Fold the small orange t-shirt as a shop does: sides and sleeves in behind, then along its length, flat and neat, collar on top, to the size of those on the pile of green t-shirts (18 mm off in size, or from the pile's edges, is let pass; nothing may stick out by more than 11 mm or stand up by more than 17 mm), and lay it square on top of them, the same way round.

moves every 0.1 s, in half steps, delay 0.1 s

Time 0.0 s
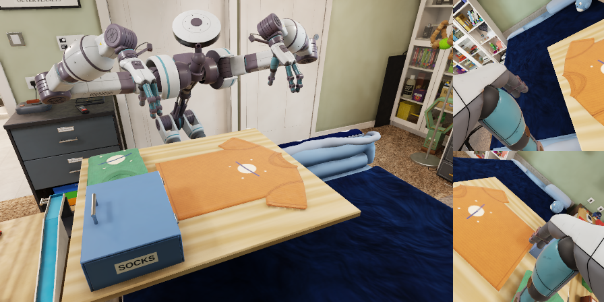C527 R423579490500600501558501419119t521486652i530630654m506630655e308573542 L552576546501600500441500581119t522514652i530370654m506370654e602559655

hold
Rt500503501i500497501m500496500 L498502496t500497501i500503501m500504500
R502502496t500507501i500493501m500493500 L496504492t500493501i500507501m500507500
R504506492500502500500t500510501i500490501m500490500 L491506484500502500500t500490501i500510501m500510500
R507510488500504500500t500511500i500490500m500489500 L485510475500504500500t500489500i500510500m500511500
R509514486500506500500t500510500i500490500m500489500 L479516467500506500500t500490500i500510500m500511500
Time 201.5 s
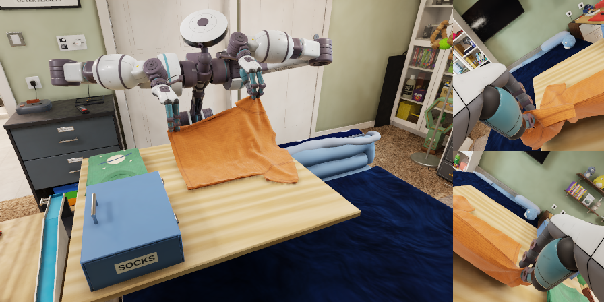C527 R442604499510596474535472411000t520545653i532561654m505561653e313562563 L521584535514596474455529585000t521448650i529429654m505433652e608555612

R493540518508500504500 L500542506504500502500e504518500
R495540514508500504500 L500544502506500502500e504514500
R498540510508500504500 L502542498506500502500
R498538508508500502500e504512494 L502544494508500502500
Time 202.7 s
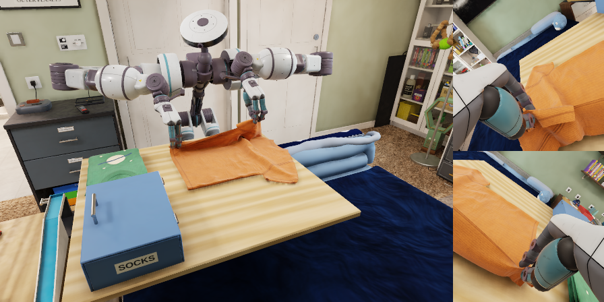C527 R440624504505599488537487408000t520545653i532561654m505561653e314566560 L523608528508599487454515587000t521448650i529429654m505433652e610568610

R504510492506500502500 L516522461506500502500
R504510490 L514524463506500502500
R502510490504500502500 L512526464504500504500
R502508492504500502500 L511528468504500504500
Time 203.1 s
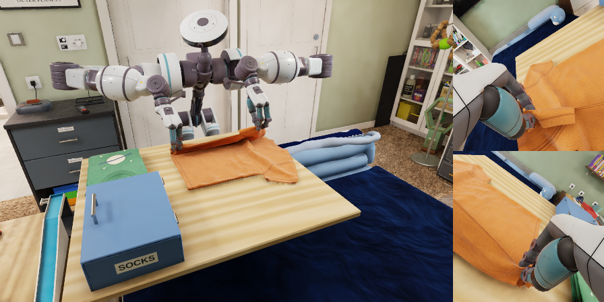C527 R441626502503600491537491408000t520545653i532561654m505561653e316564558 L526613520505599491453510588000t521448650i529429654m505433652e609571608

R504508492 L511530470504500504500
R504508490502500500500 L511532470506500502500e500514494
R505508488504500502500 L511532472506500502500e498510494
R505504488 L509530474504500502500e496508494
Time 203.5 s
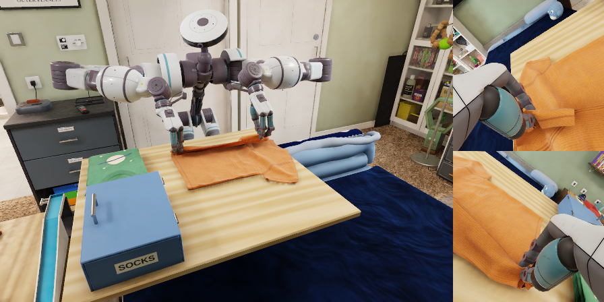C527 R442628500502600494537493407000t520545653i532561654m505561653e318564556 L528619514503600495453505588000t521448650i529429654m505433652e608575607

R504502490502500500500 L509528478504500502500
R502504492502500500500 L509526482504500502500
R502504492 L507522486504500502500
R502502494 L504514490
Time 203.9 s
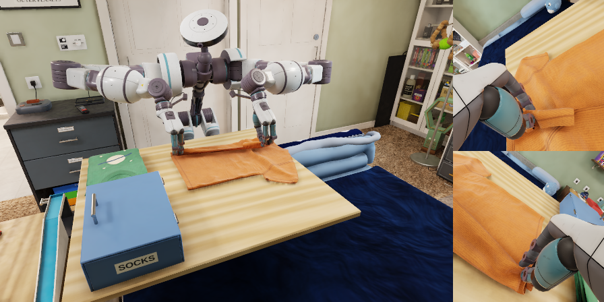C527 R443629498502600496537496407000t520545653i532561654m505561653e320563555 L530626509501600499453501588000t521448650i529429654m505433652e608577605

R502500496502500500500 L502510494
Re500506498
hold
R498502500
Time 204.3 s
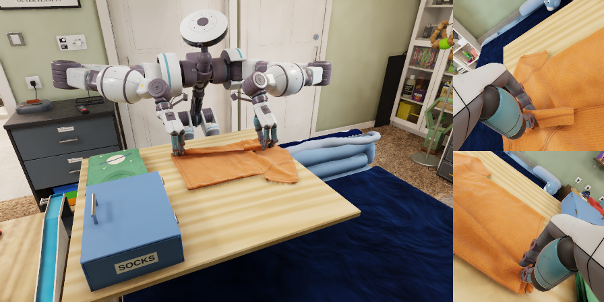C527 R443629497501600497537497407000t520545653i532561654m505561653e320563554 L531628508501600500453500588000t521448650i529429654m505433652e607578605

hold
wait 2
R500500498 L500502500
R500502494500500502500 L500502500500500502500
R502502492502500502500 L502502500
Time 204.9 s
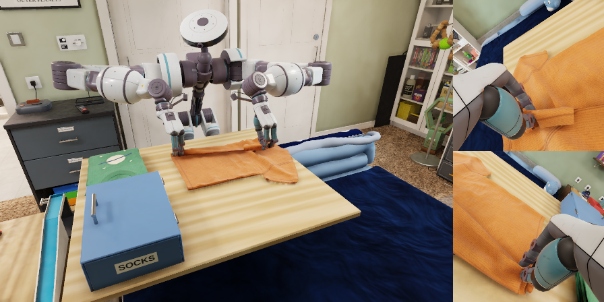C527 R443629497501600497537497407000t520545653i532561654m505561653e320563554 L531628508501600500453500588000t521448650i529429654m505433652e607578605

R504502490 L504502500
R502502490502500502500 L502504500
R502504490502500502500
R502502492502500500500 L502502500
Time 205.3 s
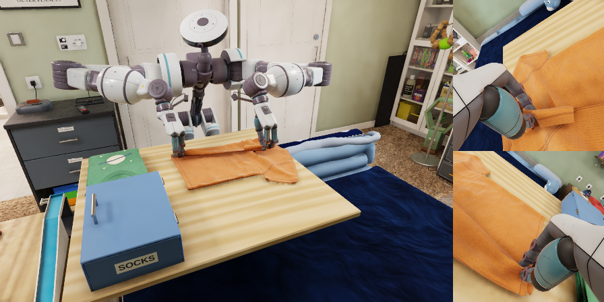C527 R444630495500600498537498407000t520545653i532561654m505561653e322562552 L531629508500600500453500588000t521448650i529429654m505433652e608579605

R502502494502500500500 L502502500
hold
hold
hold
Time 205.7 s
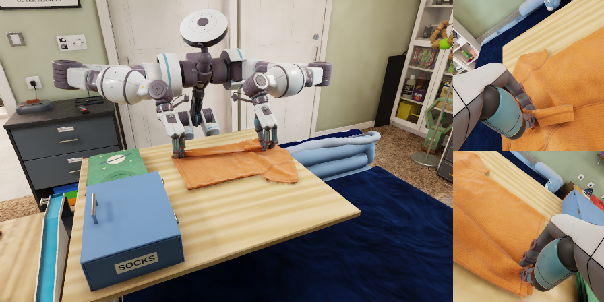C527 R444630494500600499537500407000t520545653i532561654m505561653e323562551 L531629508500600500453500588000t521448650i529429654m505433652e608579605

R500500498i497482492m501493497 Lt503481493m501504499
R500500496t503516494i498494497m501502499 L502500498t502492497i500508497m501497501
R500500494t502494499i499515501m500513500 L504500494t500513502i500491500m500485502
R502500494t502480500i500528500m500526501 L504500494t500527503i500481501m500475502
R502500494t501475501i499527500m500523501 L502500494t500530503i500478501
